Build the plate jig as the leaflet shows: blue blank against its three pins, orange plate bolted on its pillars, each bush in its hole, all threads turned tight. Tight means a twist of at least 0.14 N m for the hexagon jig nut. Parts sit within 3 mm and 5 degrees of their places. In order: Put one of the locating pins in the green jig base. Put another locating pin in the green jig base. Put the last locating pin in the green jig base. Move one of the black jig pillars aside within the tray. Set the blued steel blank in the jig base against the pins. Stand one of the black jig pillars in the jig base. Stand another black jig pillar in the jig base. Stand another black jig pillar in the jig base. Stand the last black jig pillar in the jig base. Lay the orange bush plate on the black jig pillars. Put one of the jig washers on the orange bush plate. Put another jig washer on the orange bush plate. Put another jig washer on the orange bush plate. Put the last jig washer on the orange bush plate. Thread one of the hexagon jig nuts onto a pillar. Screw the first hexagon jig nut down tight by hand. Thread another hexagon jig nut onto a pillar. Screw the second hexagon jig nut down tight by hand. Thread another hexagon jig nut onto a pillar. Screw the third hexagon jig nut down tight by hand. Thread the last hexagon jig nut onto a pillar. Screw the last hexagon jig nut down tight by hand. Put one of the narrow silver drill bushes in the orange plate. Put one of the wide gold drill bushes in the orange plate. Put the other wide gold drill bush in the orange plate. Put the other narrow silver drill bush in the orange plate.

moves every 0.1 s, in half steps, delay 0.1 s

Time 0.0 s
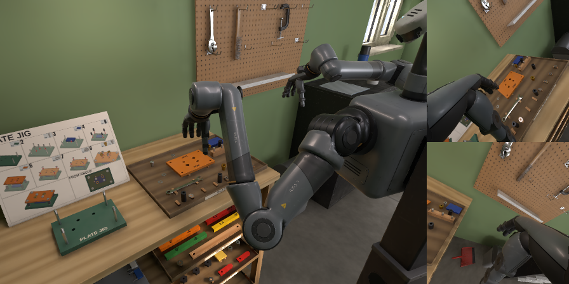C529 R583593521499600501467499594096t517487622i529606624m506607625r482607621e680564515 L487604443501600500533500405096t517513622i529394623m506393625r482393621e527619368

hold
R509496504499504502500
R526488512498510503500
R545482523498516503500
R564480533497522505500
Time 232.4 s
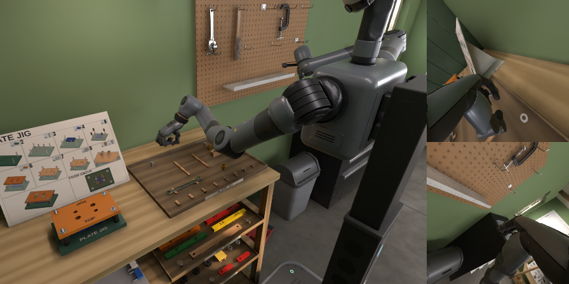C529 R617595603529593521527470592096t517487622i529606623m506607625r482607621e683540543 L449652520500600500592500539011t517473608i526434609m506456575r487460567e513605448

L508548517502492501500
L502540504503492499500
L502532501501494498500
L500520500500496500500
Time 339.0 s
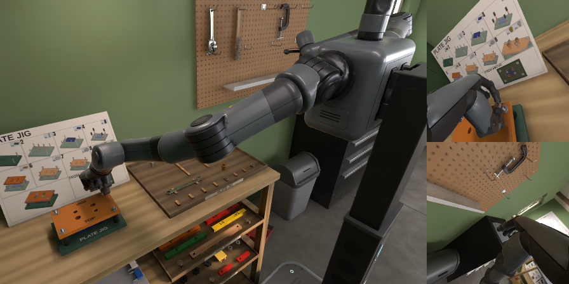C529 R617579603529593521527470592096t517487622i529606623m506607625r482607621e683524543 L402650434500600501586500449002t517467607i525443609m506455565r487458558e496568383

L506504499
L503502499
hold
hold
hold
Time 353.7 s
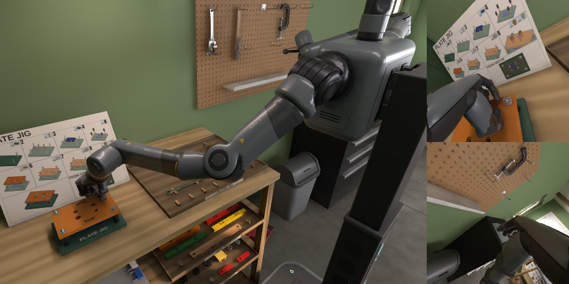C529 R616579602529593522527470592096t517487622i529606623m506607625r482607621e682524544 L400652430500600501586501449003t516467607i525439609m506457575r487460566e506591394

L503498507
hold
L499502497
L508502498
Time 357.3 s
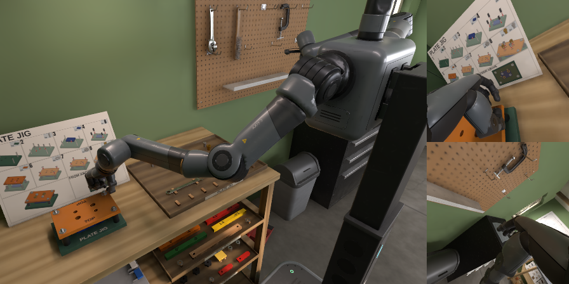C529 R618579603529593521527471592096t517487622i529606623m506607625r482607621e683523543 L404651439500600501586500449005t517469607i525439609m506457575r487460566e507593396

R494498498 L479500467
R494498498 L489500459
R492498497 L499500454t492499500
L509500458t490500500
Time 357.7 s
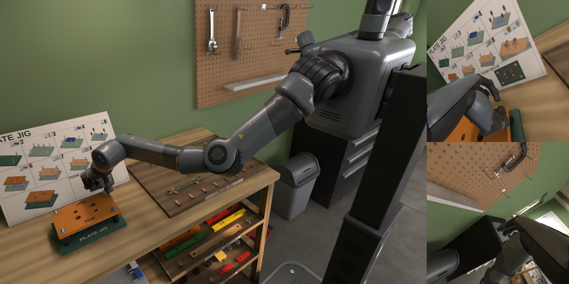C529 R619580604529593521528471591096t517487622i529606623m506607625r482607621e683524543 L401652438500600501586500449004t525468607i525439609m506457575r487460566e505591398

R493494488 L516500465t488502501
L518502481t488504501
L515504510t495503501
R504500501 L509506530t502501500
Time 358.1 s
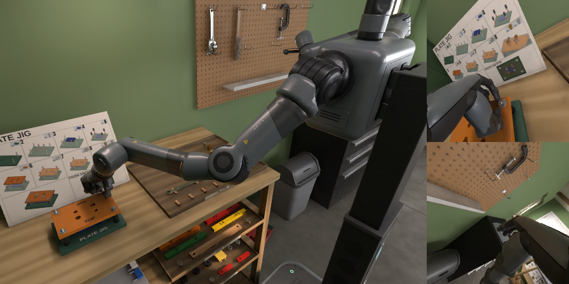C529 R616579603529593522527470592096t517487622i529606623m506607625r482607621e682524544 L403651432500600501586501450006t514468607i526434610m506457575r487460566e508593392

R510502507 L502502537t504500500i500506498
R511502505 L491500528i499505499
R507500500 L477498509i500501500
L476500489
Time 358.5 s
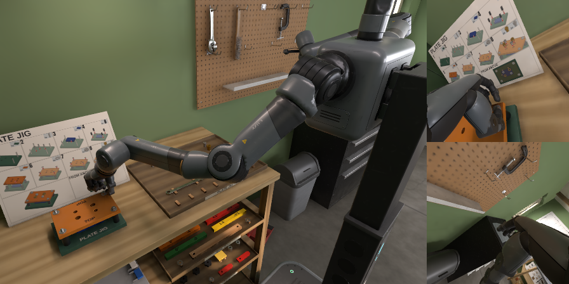C529 R617579604529593521527471592096t517487622i529606623m506607625r482607621e682524544 L403652438500600501586500450006t517470608i525440608m506457575r487460566e507593396

L478500476t500495499i500498501
L486502471t499494497
R493502503 L498504477t499494497i500499500
R496502502 L503500485
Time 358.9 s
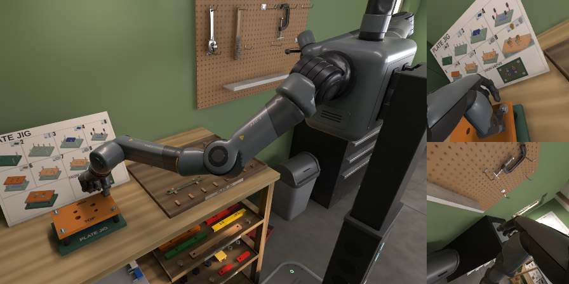C529 R618579603529593522527470592096t517487622i529606623m506607625r482607621e683523543 L400652434500600501586500449007t517471608i525439609m506457575r487460566e505591397

R498500499 L505498489t500500501
R501498498 L503496495t500501501
hold
L500500500t500501500
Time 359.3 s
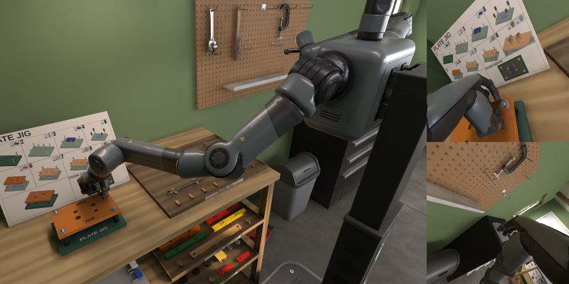C529 R618579603529593521527470592096t517487622i529606623m506607625r482607621e683524543 L401652432500600501586500449004t517468607i525438609m506457575r487460566e506591395

L509502501
L521502504
L526500512
L519498522
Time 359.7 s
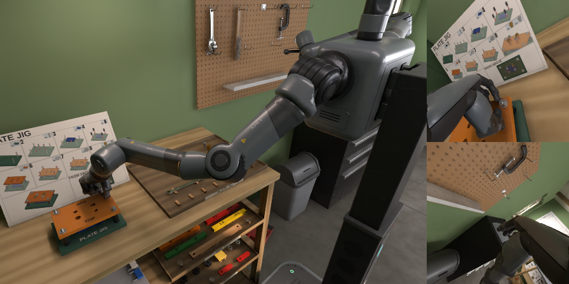C529 R617579603529593521527470592096t517487622i529606623m506607625r482607621e683524543 L402652433500600501586500449005t517469607i525438609m506457575r487460566e507592393

L509502526i500503499
L495502526
L482500517
L476500501
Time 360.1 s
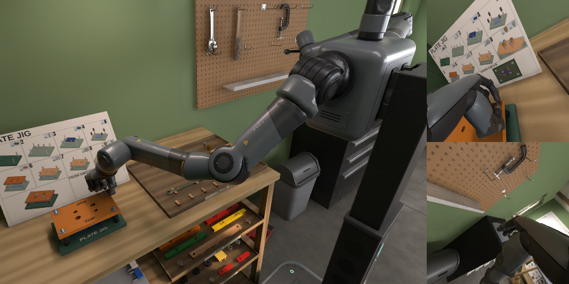C529 R618579603529593521527470592096t517487622i529606623m506607625r482607621e683524543 L404652437500600501586500449005t517469607i525439609m506457575r487460566e508593395

L476500486
L479500474
L486500467t496495498i500499500
L493502464t496494498
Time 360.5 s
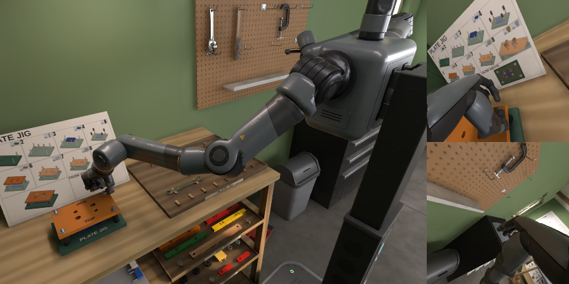C529 R619579603529593521527471592096t517487622i529606623m506607625r482607621e683524543 L402652437501600501586500449009t522473609i525439609m506457575r487460566e505591398

R491498496 L510506478t497495498
L523500494t499499500
R506500502 L526496515
L522496529i500501500
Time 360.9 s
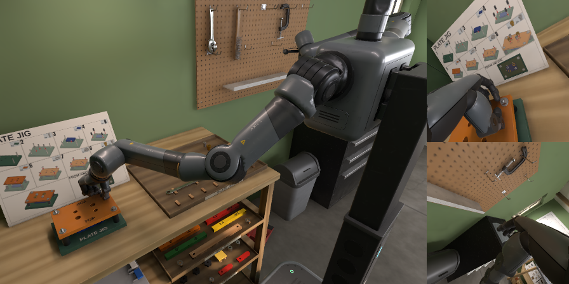C529 R616579603529593522527470592096t517487622i529606623m506607625r482607621e682524544 L402652431500600501586500449004t517467607i525438609m506457575r487460566e508592393

R506502502 L513500538t501501500
R503502502 L497502529i500504499
L480500516
R496498499 L475502498i500501500
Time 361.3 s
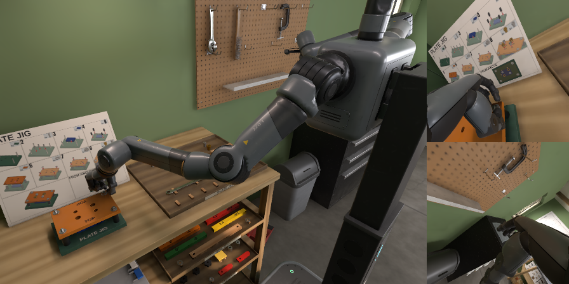C529 R618579603529593521527471592096t517487622i529606623m506607625r482607621e683524543 L404652438500600501586500449005t517468607i525439609m506457575r487460566e508593395

L478500483i500499500
L480498472t498498500
L487500465t496496499
R493498496 L494500458t495496499
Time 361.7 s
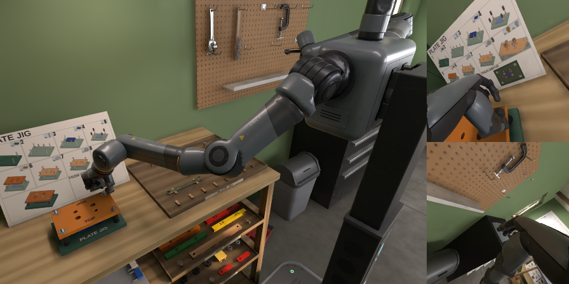C529 R619579604529593521528471592096t517487622i529606623m506607625r482607621e683524543 L401652438501600501586500449008t523472608i525439609m506457575r487460566e505591398

R491496492 L505502460t493496499
R489494491 L512500472t491495498
R494496494 L520502506t497499499
R508502503 L521500531
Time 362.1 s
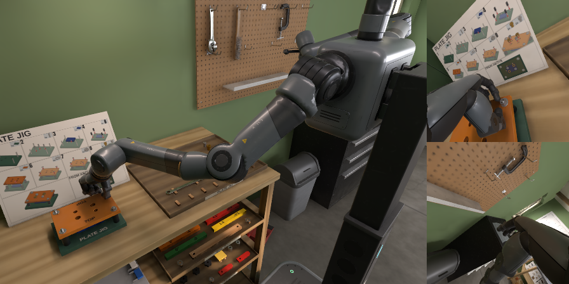C529 R616579603529593522527470592096t517487622i529606623m506607625r482607621e682524544 L402652431500600501586501450005t518468608i525437609m506457575r487460566e508592393

L514500540i500504499
R511504505 L503498538t501501500i500505498
L485498519
L474504499i500501500
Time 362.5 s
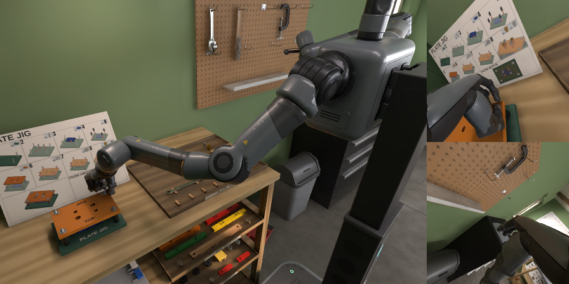C529 R618580604529593521527471592096t517487622i529606623m506607625r482607621e683524543 L404651438500600501586500449004t517468607i525439609m506457575r487460566e508593395

L473504482i500499501
R494498498 L483502472t499500501
L493502464i500499500
L499502461t495498501
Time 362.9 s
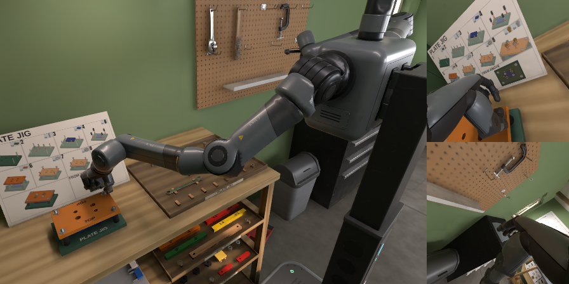C529 R618579603529593521527470592096t517487622i529606623m506607625r482607621e683524543 L401651438500600501586500449006t523470607i525439609m506457575r487460566e505591398

R492496494 L508504462t492499501
R491494489 L515502467t490501501
L518502481t488504501
R497496493 L514502504t492504500
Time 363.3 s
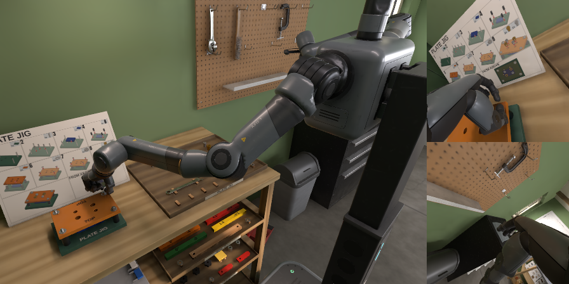C529 R618580604529593521528471592096t517487622i529606623m506607625r482607621e683524544 L403651434500600500586500449002t521466607i525438609m506457575r487460566e507592394

R502500501 L501504517t501502500
R508502506 L491506518i500504499
R511502505 L490504515i500503500
L496500509t502499500
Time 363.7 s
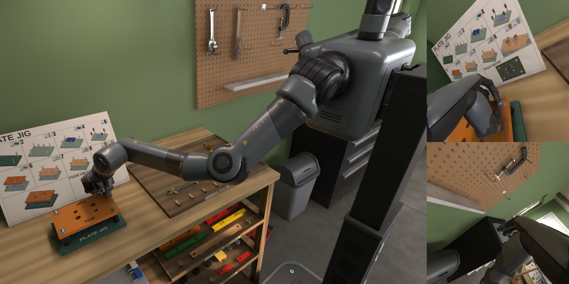C529 R617579603529593522527470592096t517487622i529606623m506607625r482607621e682524544 L403652434500600501586500450005t516469608i525439608m506457575r487460566e507592394

L499500502i500499500
Li500499500
L499500497
R499502502 L499500497
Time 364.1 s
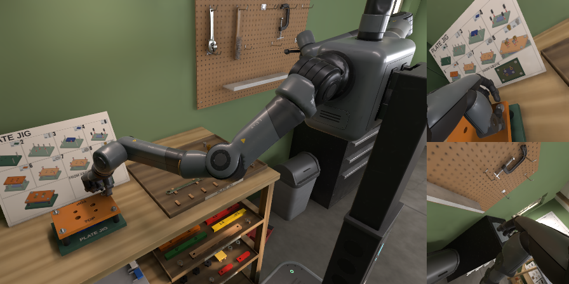C529 R618579603529593522527470592096t517487622i529606623m506607625r482607621e683523543 L402652436500600501586500449005t517469608i525439609m506457575r487460566e507592395

R496502502 L503500499t500500499
L507500507
L504500512
L491500511
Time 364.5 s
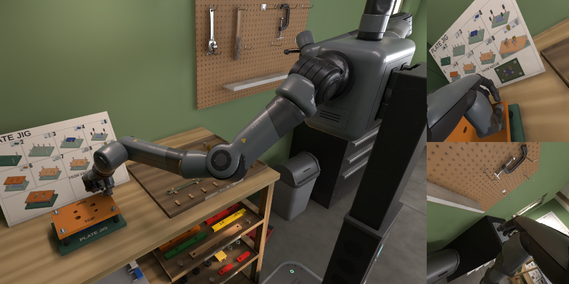C529 R617579603529593521527470592096t517487622i529606623m506607625r482607621e683524543 L403652436500600501586500449005t518469607i525439609m506457575r487460566e507593395

L483500501
L480498487t500497500
L483500479t499496499
L493502474t499495499
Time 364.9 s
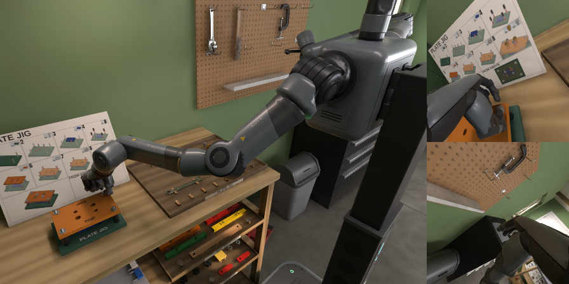C529 R618579603529593522527470592096t517487622i529606623m506607625r482607621e683524543 L401651436500600501586500449008t518472608i525439609m506457575r487460566e505591397

L509502479
L521500490t500499499
L526496505t500501500
L523498520
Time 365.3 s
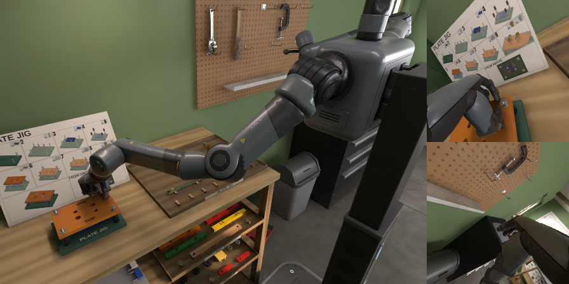C529 R617579603529593521527470592096t517487622i529606623m506607625r482607621e683524543 L402652432500600501586500449004t517467607i525438609m506457575r487460566e507592393

L516502530
L504502529i499505498
L488498521i500503499
L478500507i500501500
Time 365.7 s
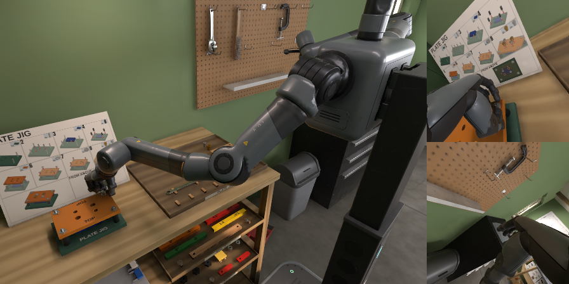C529 R617579603529593521527470592096t517487622i529606623m506607625r482607621e683524543 L405652437500600501586500449005t517469608i525439609m506457575r487460566e508593394

L477502492i500499500
L477500480
L483498474t499495498
L493500474
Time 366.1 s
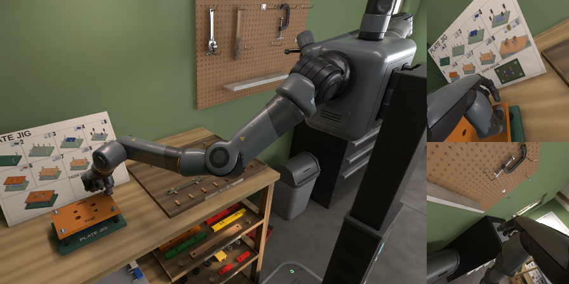C529 R618579603529593521527470592096t517487622i529606623m506607625r482607621e683524543 L401652436500600501586500449009t518473609i525439609m506457575r487460566e505591397

L508504481
L522500493
L527498506t500501500
L524498518t500501500
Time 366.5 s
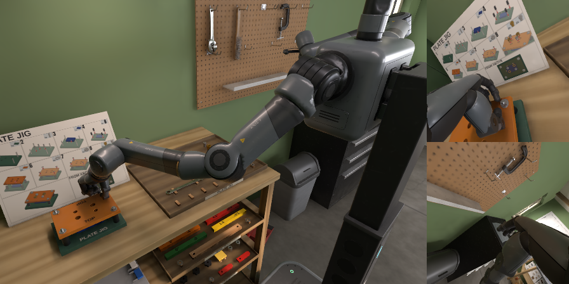C529 R617579603529593521527470592096t517487622i529606623m506607625r482607621e683524543 L402652432500600501586500449004t517468607i525439609m506457575r487460566e507592393

L515502524
L502502526i499505498
L488500521i500502499
L477500509
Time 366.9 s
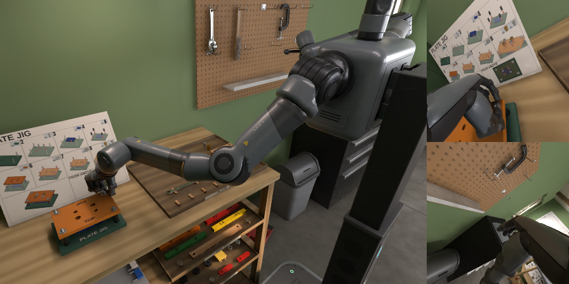C529 R617579603529593521527470592096t517487622i529606623m506607625r482607621e683524543 L405652437500600501586500449005t517469607i525439609m506457575r487460566e508593394

L476500493
L479498481i500500501
L483500474t499495499
L493502474t499494498
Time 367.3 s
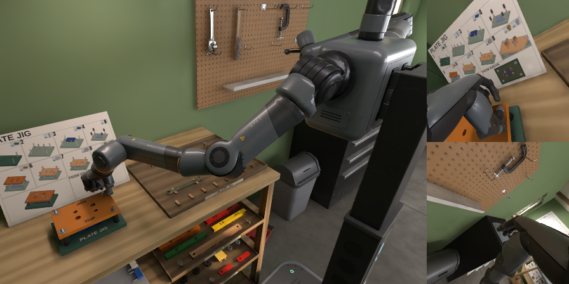C529 R618579603529593521527470592096t517487622i529606623m506607625r482607621e683524543 L401652436500600501586500449009t518473609i525439609m506457575r487460566e505591397

L508502481
L523500491t500499500
L527498506t500501500
L524498518
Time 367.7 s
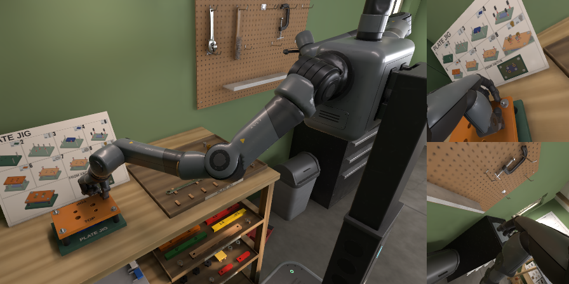C529 R617579603529593521527470592096t517487622i529606623m506607625r482607621e683524543 L402652432500600501586500449003t517467607i525439609m506457575r487460566e507592393

L515502524i500503498
L502504526
L488500521
L479500510
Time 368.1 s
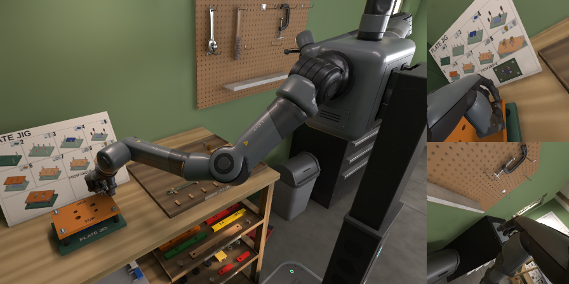C529 R617579603529593521527470592096t517487622i529606623m506607625r482607621e683524543 L405652437500600501586500449005t517469607i525439609m506457575r487460566e508593394

L477500494
L477498480
L482498473t499495498
L493502474t499494498
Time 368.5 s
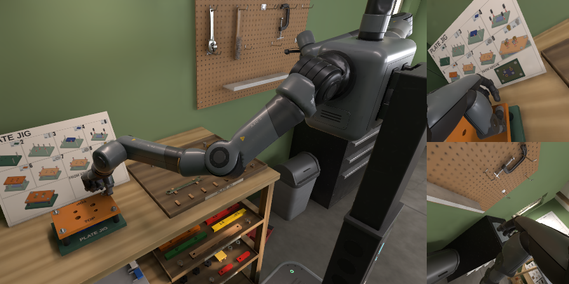C529 R618579603529593521527470592096t517487622i529606623m506607625r482607621e683524543 L401652436500600501586500449009t518473609i525439609m506457575r487460566e505591397

L503504481
Lt500499500
Lt500501500
hold
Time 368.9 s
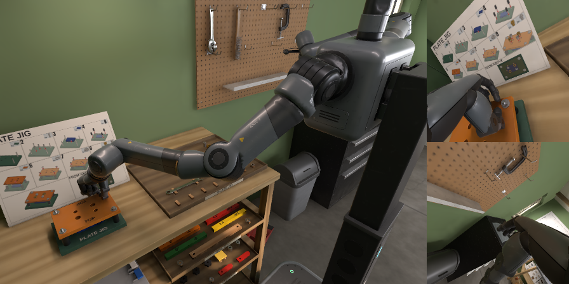C529 R617579603529593521527470592096t517487622i529606623m506607625r482607621e683524543 L400652432500600501586500449003t517467607i525439609m506457575r487460566e506591395

hold
hold
hold
L499502497
